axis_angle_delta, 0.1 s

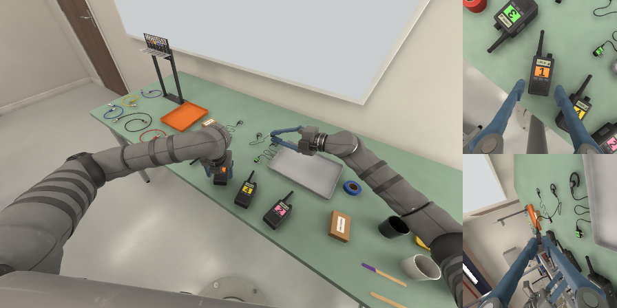R 651 -107 142, 48 81 -34, -32 -20 -93, 8. L 497 100 64, 28 1 -96, 4 -100 0, 68. Camera 98 9 625, 67 8 -74, 11 -99 0

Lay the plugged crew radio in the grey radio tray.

right gripper: 0.0
left position: 0.0 -0.1 -1.9
